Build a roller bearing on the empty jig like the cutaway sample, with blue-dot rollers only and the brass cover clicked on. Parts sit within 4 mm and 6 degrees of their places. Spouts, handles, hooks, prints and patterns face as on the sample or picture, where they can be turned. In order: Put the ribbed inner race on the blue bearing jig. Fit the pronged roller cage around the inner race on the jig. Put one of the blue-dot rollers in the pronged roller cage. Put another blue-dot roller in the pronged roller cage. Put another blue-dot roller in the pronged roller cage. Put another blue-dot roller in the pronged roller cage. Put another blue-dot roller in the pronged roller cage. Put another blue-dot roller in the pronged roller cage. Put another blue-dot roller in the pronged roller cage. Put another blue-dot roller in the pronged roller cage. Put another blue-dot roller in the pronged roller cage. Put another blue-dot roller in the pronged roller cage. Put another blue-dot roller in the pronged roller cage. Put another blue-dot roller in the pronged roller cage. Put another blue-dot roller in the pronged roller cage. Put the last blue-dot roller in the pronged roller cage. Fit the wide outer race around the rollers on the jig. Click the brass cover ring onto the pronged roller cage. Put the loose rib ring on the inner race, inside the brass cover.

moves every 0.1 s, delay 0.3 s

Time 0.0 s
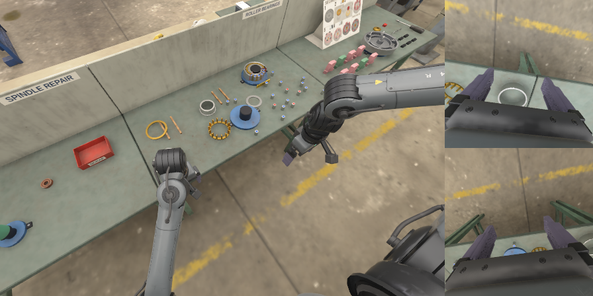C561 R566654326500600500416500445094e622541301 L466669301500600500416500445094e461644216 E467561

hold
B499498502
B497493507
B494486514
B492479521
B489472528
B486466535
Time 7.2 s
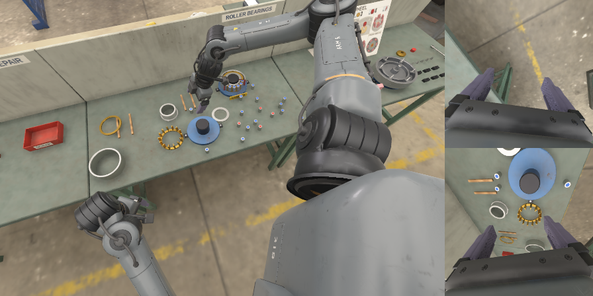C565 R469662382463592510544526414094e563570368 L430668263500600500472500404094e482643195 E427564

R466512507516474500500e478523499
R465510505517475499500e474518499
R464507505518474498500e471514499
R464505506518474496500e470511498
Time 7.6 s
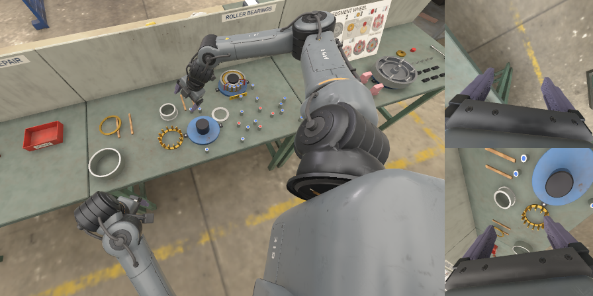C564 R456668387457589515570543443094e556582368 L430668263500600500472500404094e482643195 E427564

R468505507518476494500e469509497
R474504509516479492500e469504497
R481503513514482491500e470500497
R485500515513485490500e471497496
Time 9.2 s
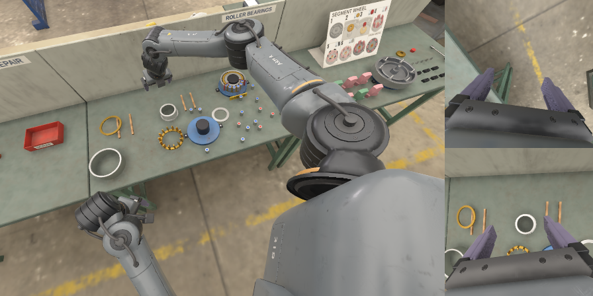C564 R425664409470587539584505553094e514582362 L430668263500600500472500404094e482643195 E427564

R500499501
hold
hold
hold
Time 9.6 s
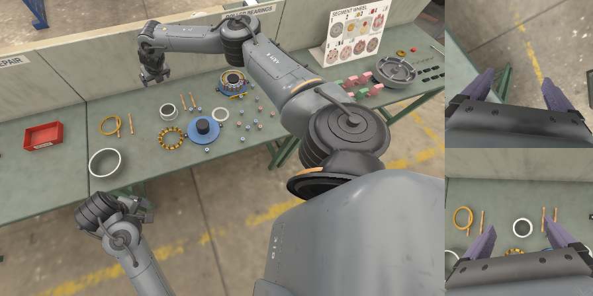C564 R424660412472587541583500556094e512579361 L430668263500600500472500404094e482643195 E427564

R500503500 L500503500
R500508500e500508500 L500508500e501507500
R500514499e500515500 L500514500e500514500
R500520499e500519500 L501520499e500519500
R500524500e499521499 L500524500e501521499
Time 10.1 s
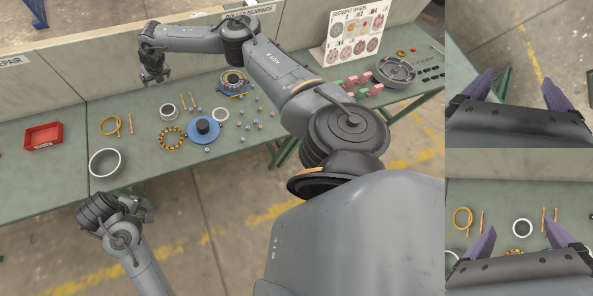C564 R424661412472587541583500555094e512579361 L430668263500600500472500404094e482643195 E427564

R500525500e499523499 L500525500e501521499
R500522500e500521500 L500522500e501520500
R500520500e500520500 L500520500e500520500
R500520500e500520500 L500520500e500520500
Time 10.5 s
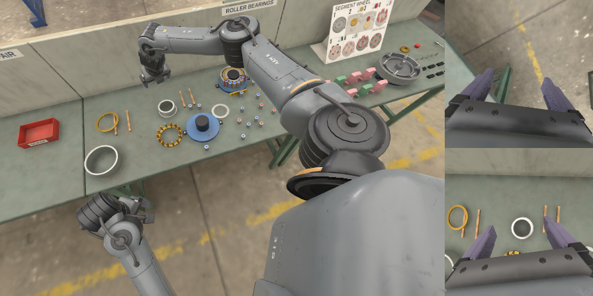C564 R424662412472587541583500556094e511579361 L430670263500600500472500404094e482642195 E427564

R500519500e500519500 L500518500e500520500
R500519500e500519500 L500519500e500520500
R500519500e500520500 L500520500e500520500
R500520500e500520500 L500520500e500520500
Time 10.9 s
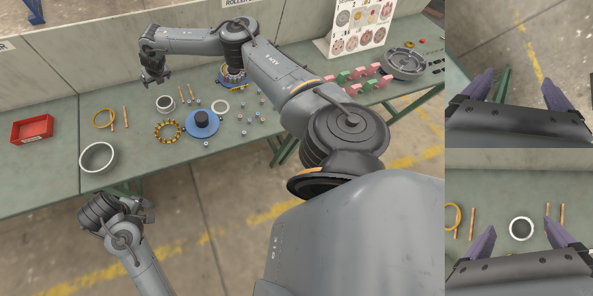C564 R424663412472587541583500555094e511579361 L430670263500600500472500404094e482643195 E427564

R500520500e500520500 L500519500e499520500
R500520500e500520500 L500520500e499520500
R500519500e501520500 L500520500e500520500
R500520500e500520500 L500520500e501520500
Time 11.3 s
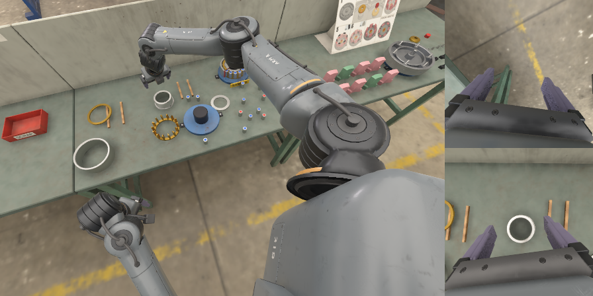C564 R424662412472587541583500556094e511579361 L430670263500600500472500404094e482643195 E427564

R500520500e500520500 L500519500e500520500
R500517500e501519501 L500517500e499520500
R500511500e502515501 L500512500e498517501
R500505500 Le499509501
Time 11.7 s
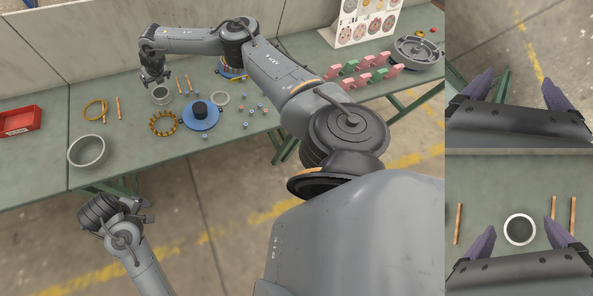C564 R424663412472587541583500555094e511579361 L430670263500600500472500404094e482643195 E427564

hold
hold
hold
hold
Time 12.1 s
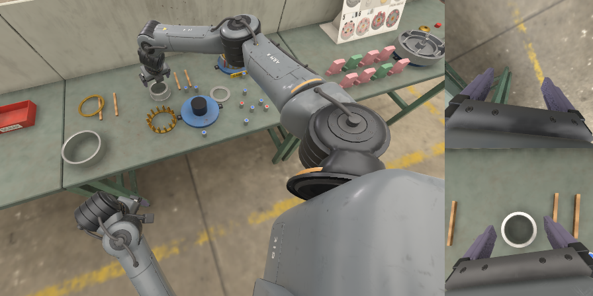C565 R424660412472587541583500556094e512580361 L431668263500600500472500404094e482643195 E427564

R499507500500499500500 L500501500
R497514499
R497521498
R498523498
R499520499
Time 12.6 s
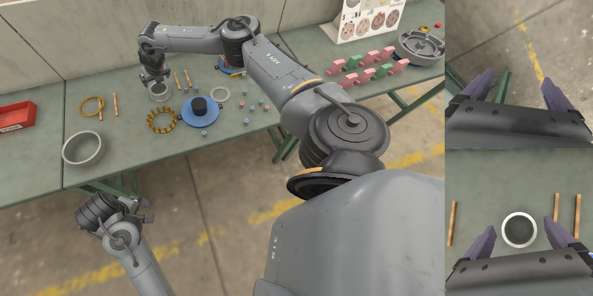C564 R424662412472587541583500556094e511580361 L430668263500600500472500404094e482643195 E427564

R499517500
R501514501
R500511500
R500507500
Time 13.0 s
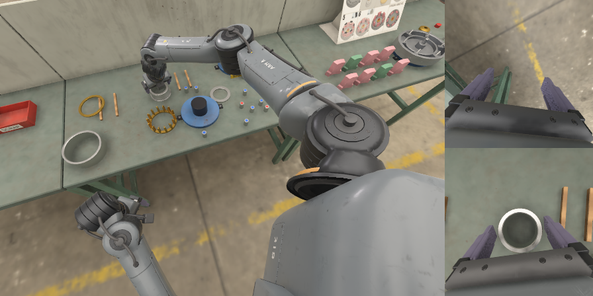C565 R423671411472587541583500556094e508584359 L430668263500600500472500404094e482643195 E427564

hold
hold
R500499500501500500486
hold
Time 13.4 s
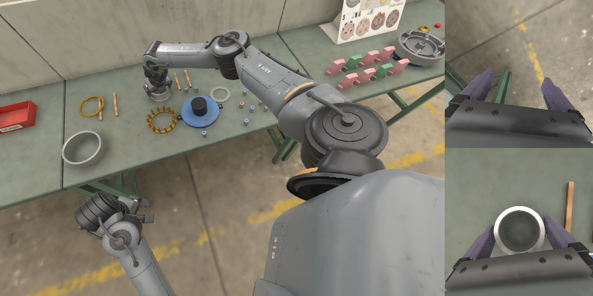C565 R423676411472587541583500556094e507587358 L430668263500600500472500404094e482643195 E427564

R500500500
hold
hold
hold
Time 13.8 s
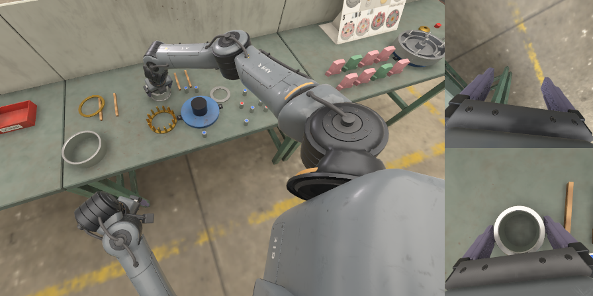C564 R423675411472586542583500556091e507587358 L430668263500600500472500404094e482643195 E427564

R500493500
R500484500
R499467501500500500500
R501452500
R511450495
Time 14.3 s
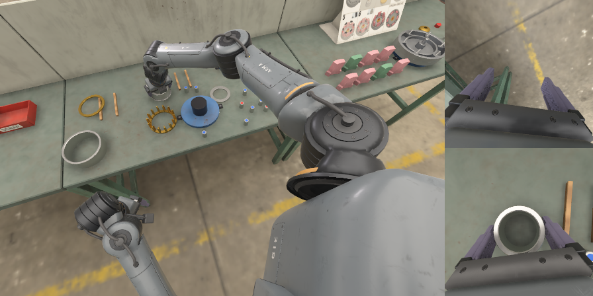C565 R423674411472587542583500556089e508587358 L431668263500600500472500404094e482643196 E427564

R524458487
R537476480
R544489475
R548497473
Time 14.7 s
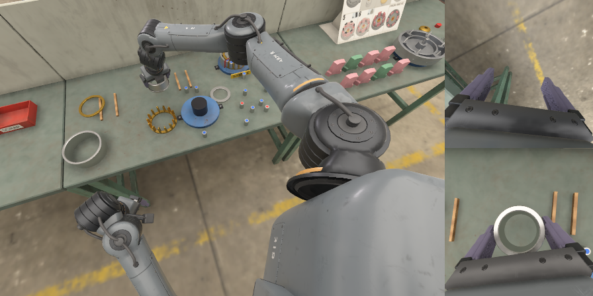C564 R427657409472587542583499556089e514579363 L430668263500600500472500404094e482643195 E427564

R547497473
R547497474
R547498474
R545500475
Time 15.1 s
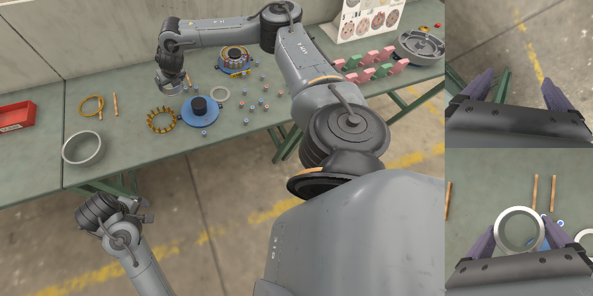C565 R446653398472587542583499556089e535575369 L430668263500600500472500404094e482643196 E427564

R540501478
R528504484
R516505491
R506503496
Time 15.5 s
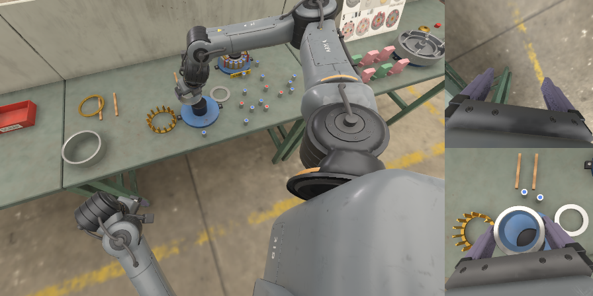C565 R466654387472587542583500556089e554573369 L431668263500600500472500404094e482643196 E427564

hold
R500497501
hold
hold
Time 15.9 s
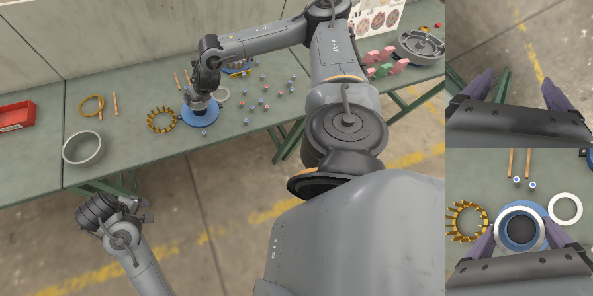C565 R473656383472587541583500556089e561572368 L430668263500600500472500404094e482643196 E427564

hold
hold
R500497501
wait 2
R500503501
R500508501
R500513501
R500516501501500501500
R500517500
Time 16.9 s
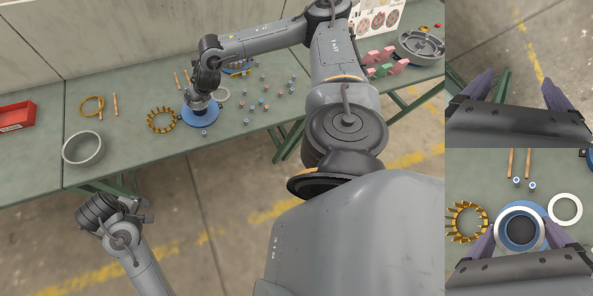C565 R473657383472587541583500556089e561572368 L430668263500600500472500404094e482643195 E427564

R500516500
R500514500
R500511500
R500507500
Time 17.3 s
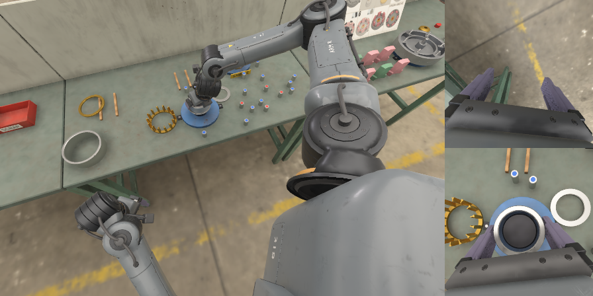C565 R473664383472586542583500556089e560573368 L430668263500600500472500404094e482643195 E427564

R500507501500500500510
hold
hold
hold
